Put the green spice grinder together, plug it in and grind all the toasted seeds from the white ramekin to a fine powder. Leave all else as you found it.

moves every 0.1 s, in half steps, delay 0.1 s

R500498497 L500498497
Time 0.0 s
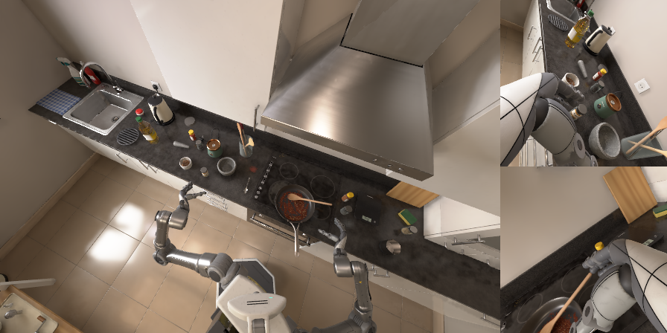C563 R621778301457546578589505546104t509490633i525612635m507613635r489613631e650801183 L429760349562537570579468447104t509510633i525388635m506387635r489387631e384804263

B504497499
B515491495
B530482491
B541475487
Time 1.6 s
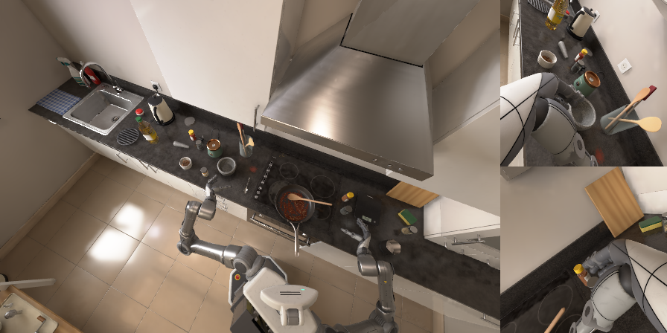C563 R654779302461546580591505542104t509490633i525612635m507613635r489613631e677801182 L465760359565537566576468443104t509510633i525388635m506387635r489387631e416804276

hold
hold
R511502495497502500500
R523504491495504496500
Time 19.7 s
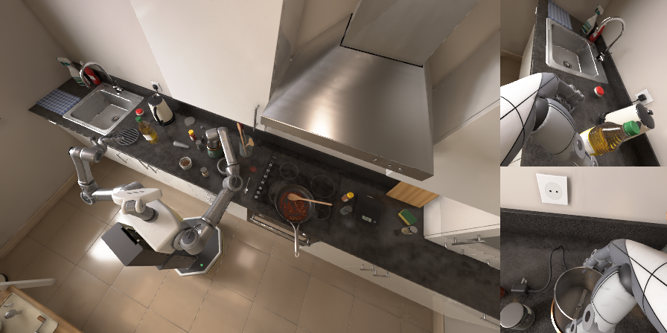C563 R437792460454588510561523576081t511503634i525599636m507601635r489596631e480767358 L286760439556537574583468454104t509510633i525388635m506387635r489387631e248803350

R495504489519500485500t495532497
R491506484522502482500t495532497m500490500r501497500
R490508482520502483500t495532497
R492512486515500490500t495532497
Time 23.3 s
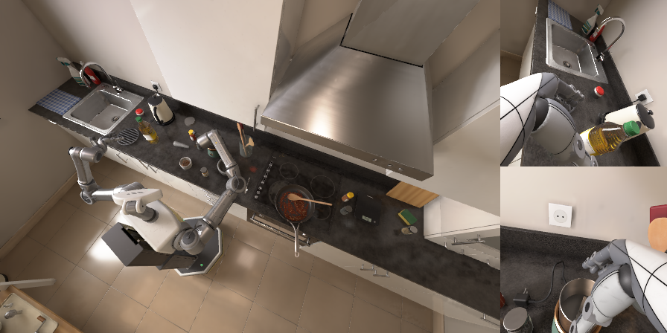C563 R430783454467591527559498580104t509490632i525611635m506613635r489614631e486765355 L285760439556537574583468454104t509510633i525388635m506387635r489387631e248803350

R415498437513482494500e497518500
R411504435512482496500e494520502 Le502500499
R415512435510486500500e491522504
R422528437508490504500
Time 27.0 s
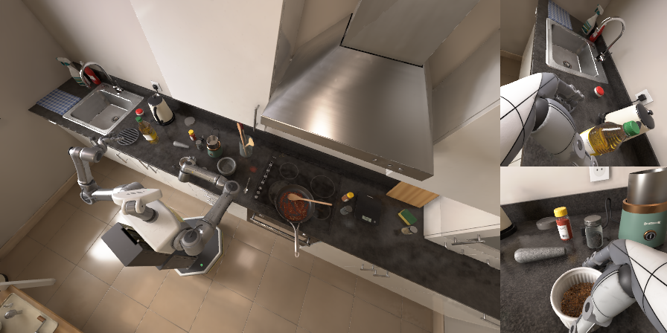C563 R381826426445574539557500582104t509489632i525611635m506613635r489614631e477790356 L285760439556537574583468454104t509510633i525388635m506387635r489387631e248803350

hold
Rt500504501i500498500m500497500r500496500
Rt501507501i500494500m500493500r500493500
Rt500504501i500494500m500490500r500490500
Rt500499501i500503499m500489500r500489500
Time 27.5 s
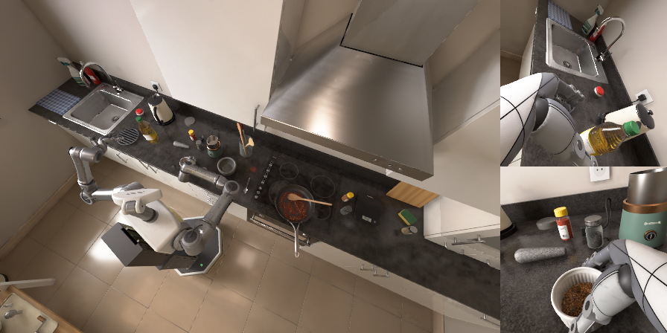C563 R381826426445574539557500582100t509491633i525608636m506608635r489608631e477790356 L285760439556537574583468454104t509510633i525388635m506387635r489387631e248803350

Rm500489500r500489500
Rt500505502i500494501m501500500r500498500
Rt500523504i499483502m500499500
Rt501538504i499477502m500496500
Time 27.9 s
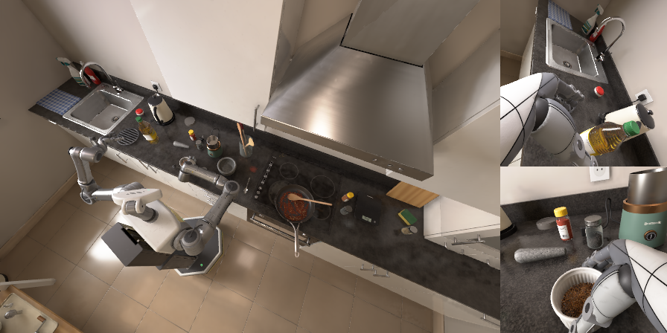C563 R381826426445574539557500582095t509493634i525606636m507601636r489599631e477790356 L286760439556537574583468454104t509510633i525388635m506387635r489387631e248803350

R500492497t500535502i499482501m500491500
R500482497t499530500i499479500m500487499r500499500
R500464497t498528499m500486499r500497500
R503446498t498528499
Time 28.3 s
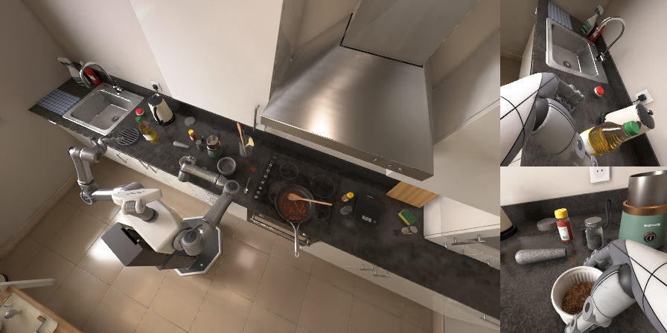C563 R381823426445574539557500582081t511503636i525600636m507601635r489600631e477788356 L286760439556537574583468454104t509510633i525388635m506387635r489387631e248803350

R510432500500496500500t498529499
R522422507500494500500t498530500i499484501e523458498
R532418512500492500500t498530500m500489500
R537416515501490502500t497530500
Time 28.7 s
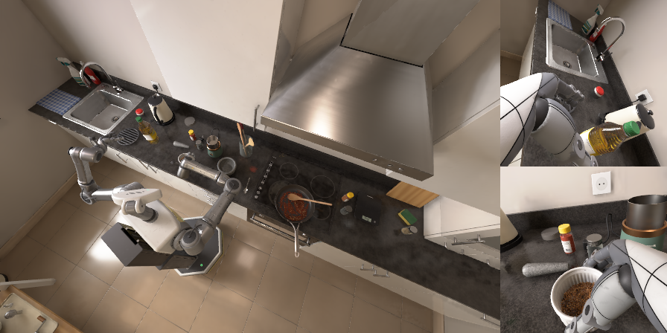C563 R385809427444574537554500584081t511502636i525599636m507600635r489598631e481779356 L285760439556537574583468454104t509510633i525388635m506387635r489387631e248803350

R539416517501488502500t497530500i499482501
R540414516500488500500t497529500m500489499
R541418517500488500500t497529500
R544422518502488499500t497529500
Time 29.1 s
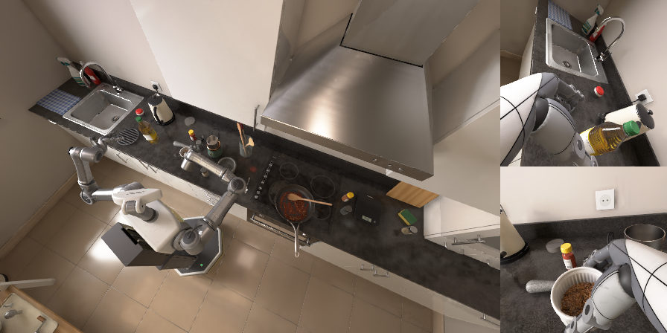C563 R393792431441574532547500588081t510502636i526599636m507600636r489598631e488768354 L285760439556537574583468454104t509510633i525388635m506387635r489387631e248803350

R551430521500488497500t496530499
R557438526501488494500t496530499e523472484
R564450529501488492500t496529499
R569462530500488490500t496529499
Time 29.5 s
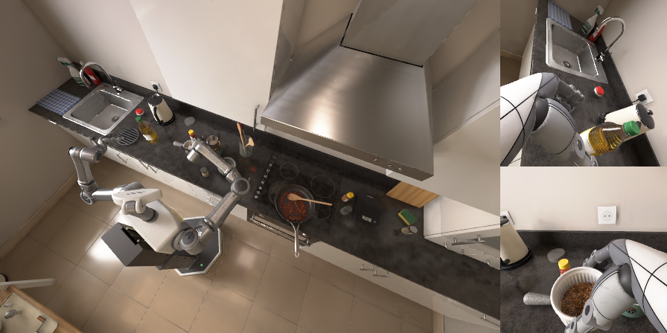C563 R404780437441577527539498592081t510502636i526599636m507600636r489598631e493762350 L285760439556537574583468454104t509510633i525388635m506387635r489387631e248804350

R575468533501488487500t496530499
R578476536500490486500t496530499
R581480536501490484500t496530499i498483500
R581486536501488484500t495530499
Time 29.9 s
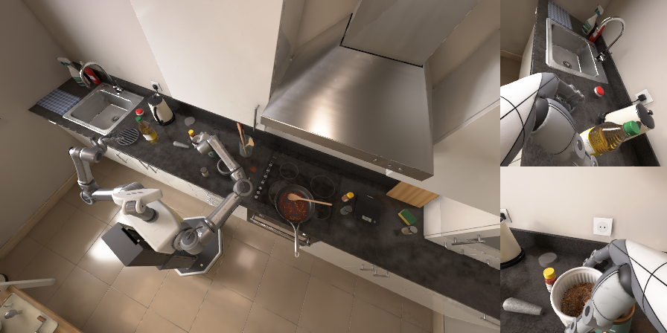C563 R418776444446581522533496594081t510502635i526599636m507599636r489598631e496758348 L286760439556537574583468454104t509510633i525388635m506387635r489387631e248803350

R578490536501488484500t495530499
R576496535501490484500t495530500
R575502533502490486500t495530500
R573508532501490487500t495530500
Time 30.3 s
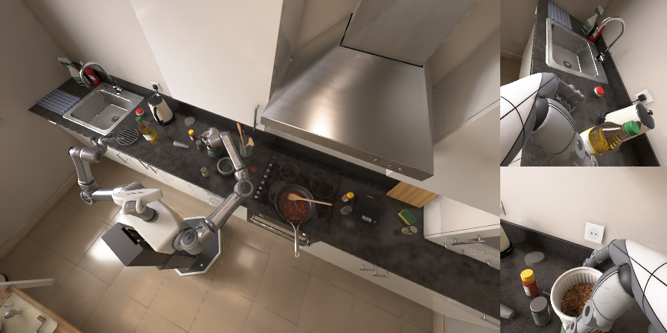C563 R436775453455587518522492597081t510502636i525599636m507599636r489598631e497758347 L285760439556537574583468454104t509510633i525388635m506387635r489387631e248803350

R568510528501492487500t494530500
R560508526501492487500t494529500
R545506520502494489500t494529500
R530504511503496493500t494529500
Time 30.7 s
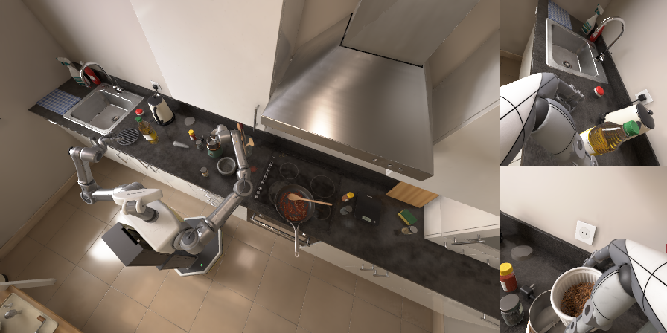C563 R448778459461591515515490598081t510502636i525599636m507599636r489598631e495759348 L286760439556537574583468454104t509510633i525388635m506387635r489387631e248803350

R515502504t494529500
Rt493529500
Rt493529500m501490500
Rt493529499
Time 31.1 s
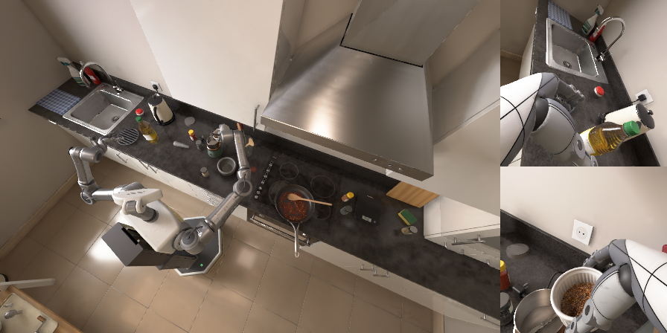C563 R450778460462591516515489598081t510502636i525599636m507599636r489598631e495759348 L286760439556537574583468454104t509510633i525388635m506387635r489387631e248804350

Rt493529499
Rt493529499
Rt492529499
Rt492529499
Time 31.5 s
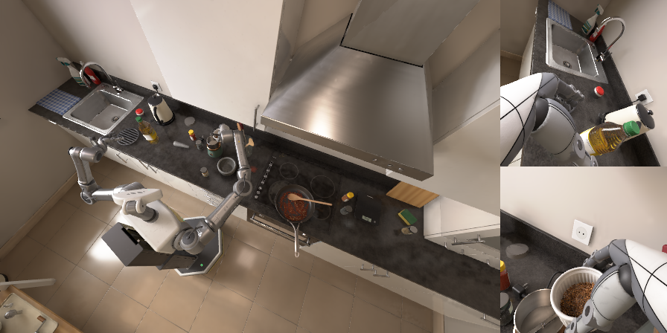C563 R450778460462591516515489598081t510502635i525598636m508599636r489598631e495759348 L285760439556537574583468454104t509510633i525388635m506387635r489387631e248804350

Rt492529499
R500496497499500498500t492529499
R499494496499500496500t493531498i499481500m500488499r500498500
R498494497501500492500t493531498
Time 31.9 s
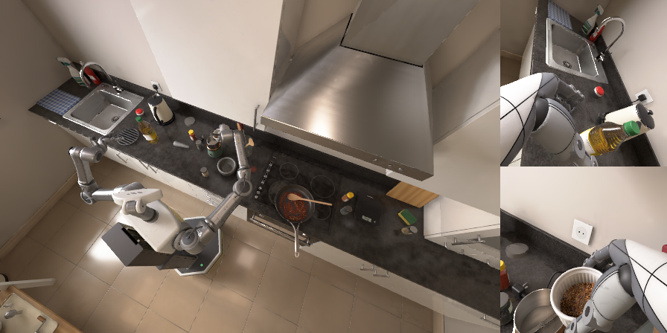C563 R450778460463592515515490598081t510502635i526598636m508599636r489598631e495759349 L286760439556537574583468454104t509510633i525388635m506387635r489387631e248803350

R497492495503500483500t493531498
R494492495504500475500t493531498
R491490494506500467500t493531498
R489490495505500462500t493531498
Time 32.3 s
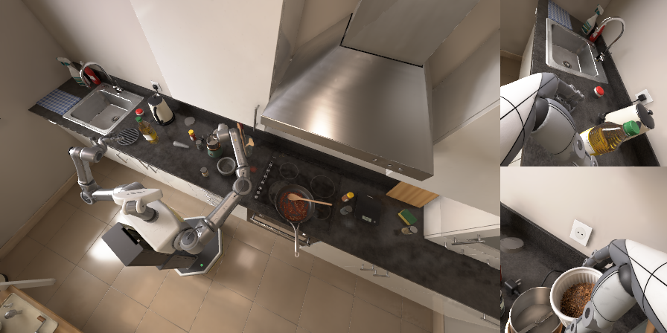C563 R450778460475595518513485598081t510501635i526597636m508598636r489596631e495755349 L286760439556537574583468454104t509510633i525388635m506387635r489387631e248803350

R489488495504500461500t493531498
R488492494504500461500t493532498e478464513
R488494494505500462500t493532498
R485496493505500462500t493532498
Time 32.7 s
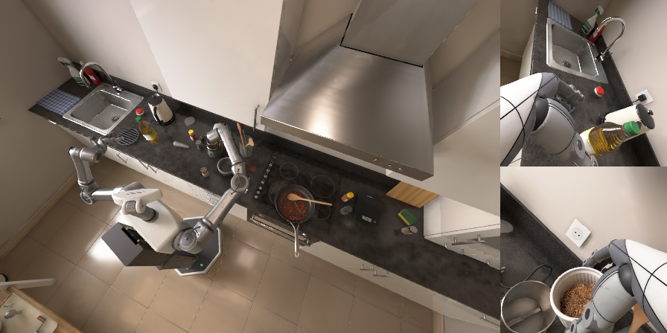C563 R448777460505597522508478597081t510501635i526597636m508598636r489596631e491745350 L285760439556537574583468454104t509510633i525388635m506387635r489387631e248803350

R485498493504500461500t493531498
R484498494504500461500t493531498
R485498496505500462500t493531498
R484500494506500464500t493532498
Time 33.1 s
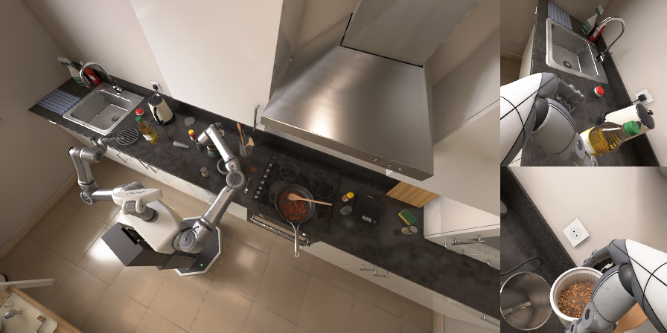C563 R447777459528593525502473596081t510501635i526597636m508598636r489596631e487740352 L285760439556537574583468454104t509510633i525388635m506387635r489387631e248803350

R485502493505500465500t493532498
R488502494503500466500t493532498
R487502495504500471500t493532498
R487504495503500473500t493532498
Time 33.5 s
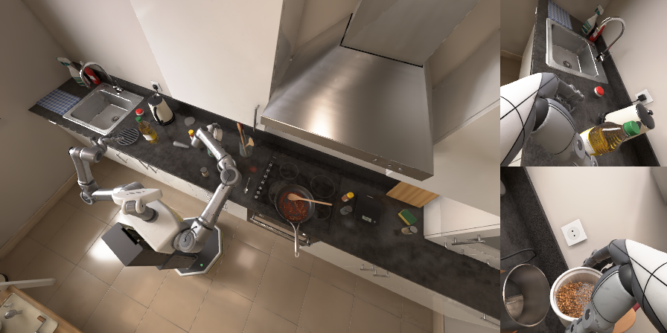C563 R445778459551581529494470595081t510501635i526597636m508598636r489596631e479734355 L285760439556537574583468454104t509510633i525388635m506387635r489387631e248803350

R488504494503500473500t494532498
R488504494503500473500t494532498
R488504494504500475500t494532498
R488502494503500476500t494531498
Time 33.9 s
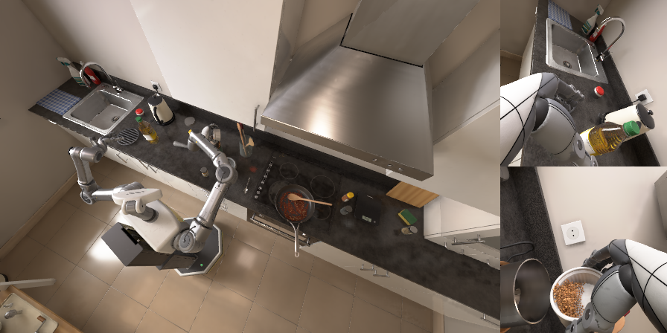C563 R443778459563571531489469594081t510501635i526597636m508598636r489596631e475732357 L286760439556537574583468454104t509510633i525388635m506387635r489387631e248803350

R489500495502500479500t494531498
R489500495502500479500t494531498
R489502495502500479500t494532498
R489502495502500479500t494532498
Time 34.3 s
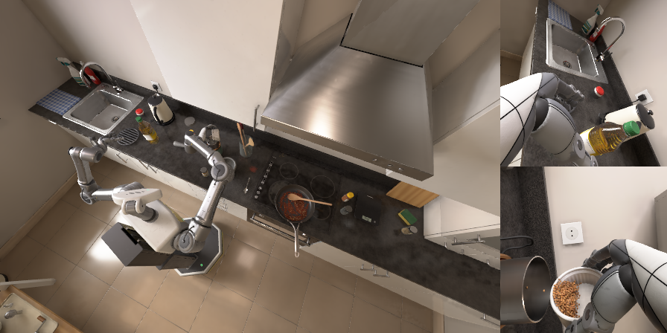C563 R441779458573560532484469594081t510501634i526597636m508598636r489596631e470730359 L285760439556537574583468454104t509510633i525388635m506387635r489387631e248803350

R491500494502500479500t494532498
R489500495502500479500t494532498
R491500494504500478500t494532498e474504511
R489500495505500479500t494532498i497482500
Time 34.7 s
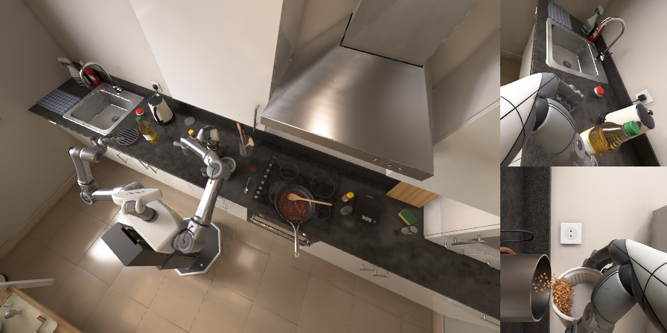C563 R440779458581548533480470593081t510501634i526597636m508598636r489596631e464729361 L285760439556537574583468454104t509510633i525388635m506387635r489387631e248803350

R491500494503500481500t494531498
R492500496502500479500t494532498e460490509
R491500494502500479500t494532498e452484509
R489500495502500479500t494532498e452488509
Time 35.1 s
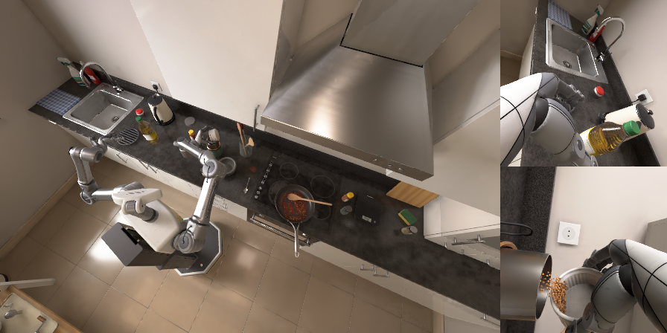C563 R438779458587535534475471592081t510501634i526597636m508598636r489596631e458729362 L286760439556537574583468454104t509510633i525388635m506387635r489387631e248803350

R489502495502500479500t494532498
R492502496504500478500t494532498
R492502496504500478500t494532498e479522512
R492502496504500478500t494532498e489530512
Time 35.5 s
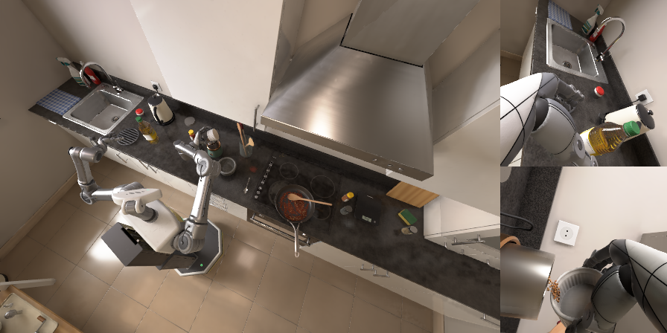C563 R436779458592518535470473592081t510501634i526597636m508598636r489596631e450728364 L285760439556537574583468454104t509510633i525388635m506387635r489387631e248803350

R491504494503500481500t494531498e494532512
R494502495503500483500t494532498e492526510
R495500496501500487500t494532498e496522508
R498500497501500492500t494532498
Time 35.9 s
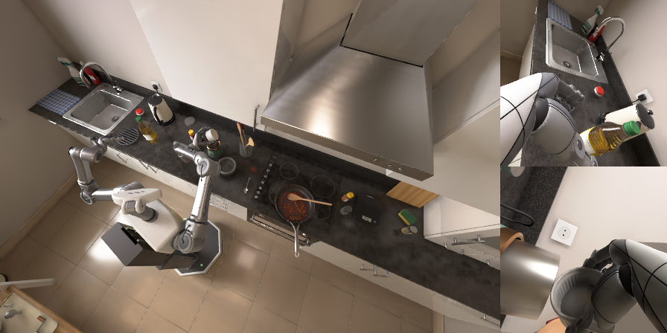C563 R435780458593508535467475591081t510501634i526597636m508598636r489596631e450732365 L286760439556537574583468454104t509510633i525388635m506387635r489387631e248803350

R499498496t494532498i498481500
Rt494532498
Rt494532498
Rt494532498
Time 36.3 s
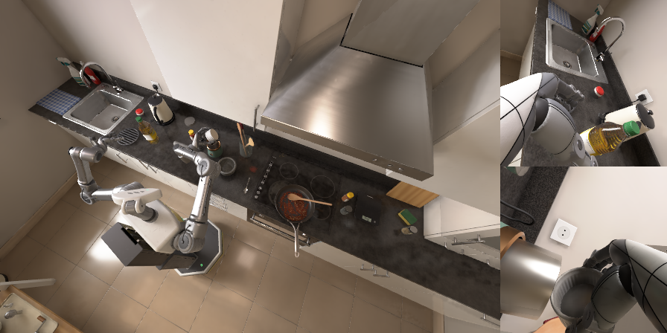C563 R435780457593505535467476591081t510501634i526597636m508598636r489596631e449733366 L285760439556537574583468454104t509510633i525388635m506387635r489387631e248803350

Rt494532498
R503494498500500503500t494532498
R505490497499500508500t494532498e500490497
R508486497498500518500t494532498e501476492
R510482498497500527500t494532498e504464488
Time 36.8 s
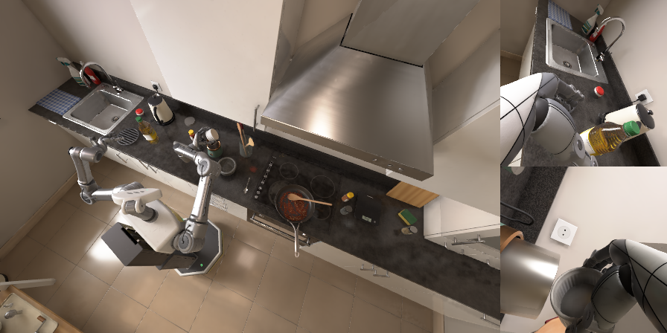C563 R436779458593511535468475591081t510501634i526597636m508598636r489596631e450731365 L286760439556537574583468454104t509510633i525388635m506387635r489387631e248803350

R513478498495500535500t494532498e516464484
R516474499495500538500t494532498e532472483
R518476497494500541500t494532498
R519474499494500541500t494532498
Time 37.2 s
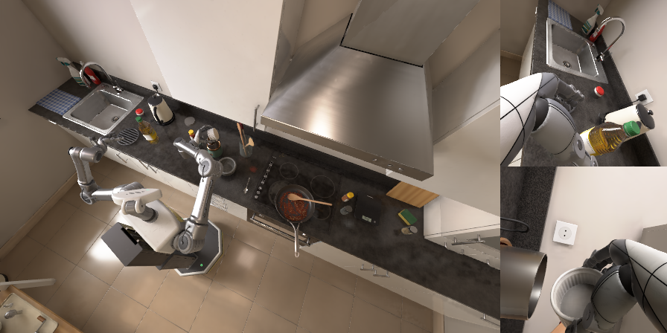C563 R438776458587536534475471593081t510501634i526597636m508598636r489596631e456725361 L285760439556537574583468454104t509510633i525388635m506387635r489387631e248803350

R516476499494500541500t494532498
R513476498496502539500t494532498
R508478494499502540500t494532498
R506478491499502540500t494532498
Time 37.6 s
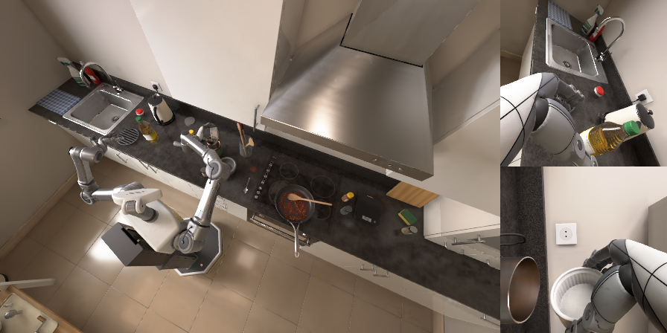C563 R440773458576557532484469594081t510501634i526597636m508598636r489596631e464724359 L286760439556537574583468454104t509510633i525388635m506387635r489387631e248803350

R502480489499502540500t494532498
R496480488500504539500t494532498
R490484485500506539500t494532498
R483486483502508538500t494532498
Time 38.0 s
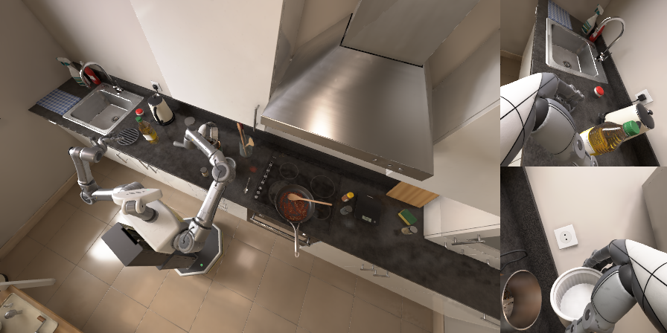C563 R439771456555578529497467594081t510501634i526597636m508598636r489596631e473725355 L286760439556537574583468454104t509510633i525388635m506387635r489387631e248803350

R478486479503508539500t494532498
R474488477503508539500t494532498
R473490475503510539500t494532498e519522499
R467494474503510539500t494532498
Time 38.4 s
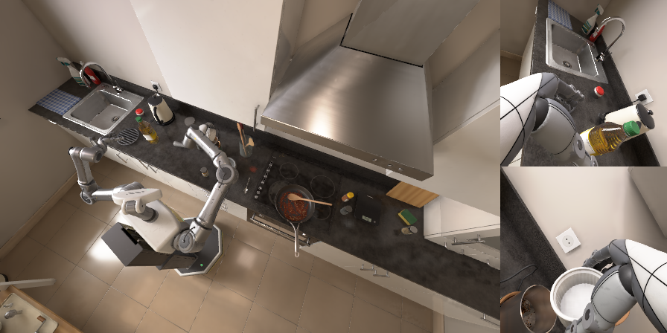C563 R434769453536589528510466594081t510501634i526597636m508598636r489596631e477726354 L285760439556537574583468454104t509510633i525388635m506387635r489387631e248803350

R461502471505510538500t494532498
R455504470505510538500t494532498
R450510467502510538500t494532498
R447512466502508538500t494532498
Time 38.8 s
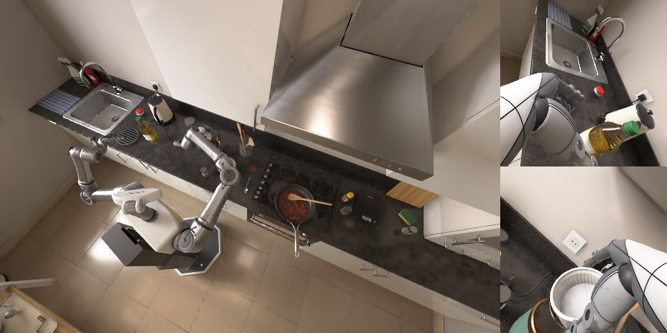C563 R425770448512595529526469591081t510501634i526597636m508598636r489596631e480730353 L286760439556537574583468454104t509510633i525388635m506387635r489387631e248803350

R440518464503508539500t494532498
R438522463503508539500t494532498
R435526463503510539500t494532498
R438528463504510537500t494532498
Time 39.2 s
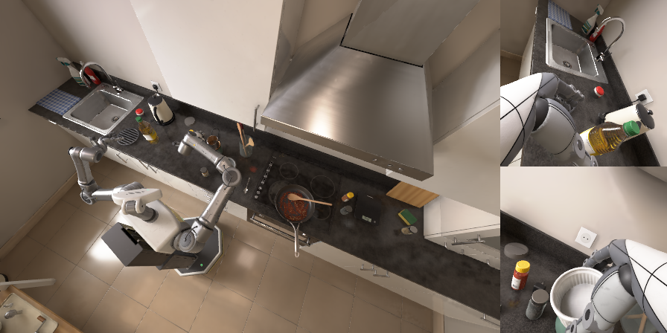C563 R411775441487594531539476589081t510501634i526597636m508598636r489596631e482736354 L286760439556537574583468454104t509510633i525388635m506387635r489387631e248803350

R440536464502508535500t494532498
R442550465502506535500t494532498e496568515
R447566469503506532500t494532498i499481500
R451580471502506528500t494532498
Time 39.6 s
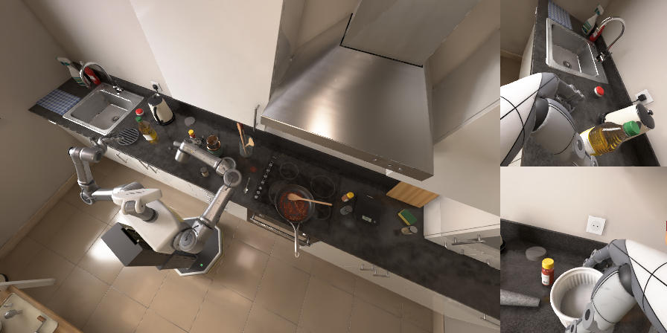C563 R397786434464587534550487586081t510501634i526597636m508598636r489596631e482751357 L285760439556537574583468454104t509510633i525388635m506387635r489387631e248803350

R453592472503506525500t494532498
R456600472502506523500t494532498
R456604472502506523500t495532498
R457600474500504522500t495532499e483600500
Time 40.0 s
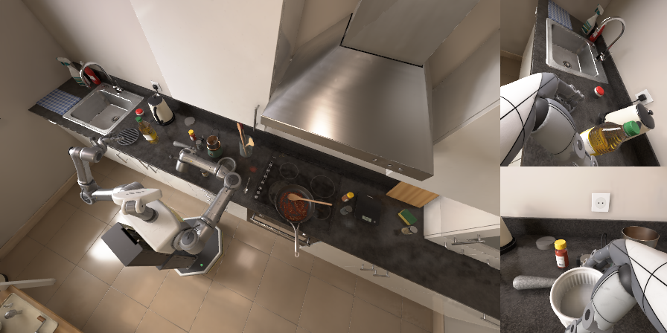C563 R388803429453580537555494583081t510501634i527597636m508598636r489596631e480763359 L285760439556537574583468454104t509510633i525388635m506387635r489387631e248803350

R465590478503504518500t495532499
R477576484502502513500t495532499
R489558491500502507500t495532499
R498542494t495532499
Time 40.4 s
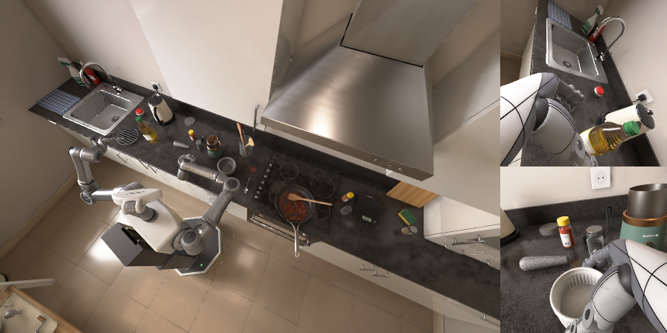C563 R381821426445574538557500582081t510501634i527597636m508598636r489596631e477781358 L285760439556537574583468454104t509510633i525388635m506387635r489387631e248803350

R500524497t495532499
R500512497t495532499
R500504497t495532499
Rt495532499
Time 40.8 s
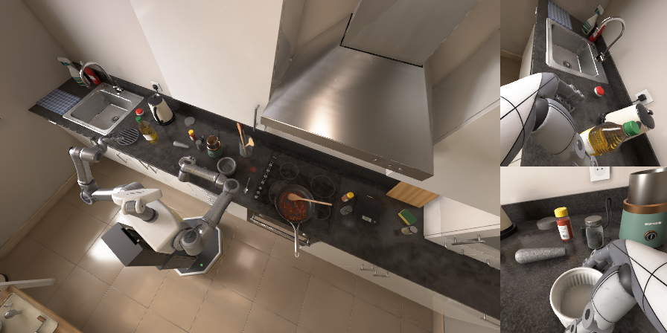C563 R381826426445574538557500582081t510501635i527597636m508598636r489596631e477786357 L285760439556537574583468454104t509510633i525388635m506387635r489387631e248803350

Rt495532499
Rt495532499i497482500
R500498497t496522500i498487500m500493500
Rt499506500i500496500m500498500
Rt500499500i501500500m500501500
Ri500501500r500501500
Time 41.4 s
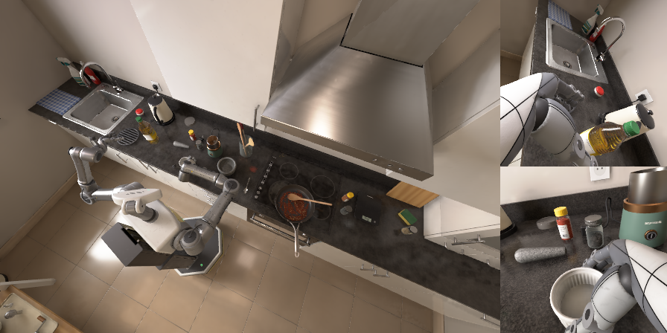C563 R381826426445574538557500582082t510500634i526597636m508598636r489596631e477786357 L285760439556537574583468454104t509510633i525388635m506387635r489387631e248803350

Ri500501500m500501500r500502500
Rt500500501i500501500m500501500
Rt500498500i500504500m500504500r500504500
Rt499494499i499508501m500509500r500509500
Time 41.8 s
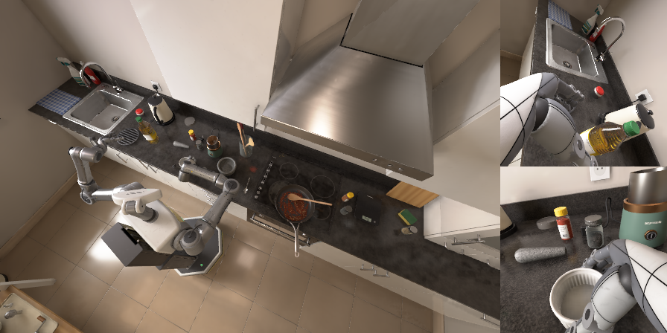C563 R381826426445574538557500582085t510498634i526599636m508600636r489598631e477786357 L285760439556537574583468454104t509510633i525388635m506387635r489387631e248803350

Rt499492498i499511499m499512499r500514500
Ri499508499r500512500
Rt500497500i499504499
hold
